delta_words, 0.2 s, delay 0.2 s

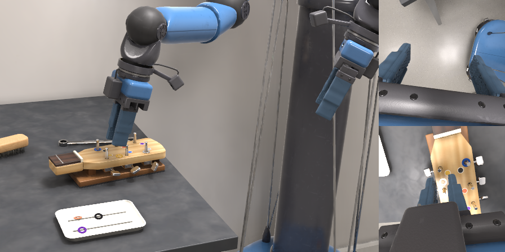R -119 473 1141, -23 97 -11, -46 0 89, 22. L 262 365 1070, -39 92 -5, 20 13 97, 94. Camera 560, 2 36 93, 100 -5 0

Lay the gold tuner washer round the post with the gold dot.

R left 2 down 4 near 1 tipaway 0 L right 0
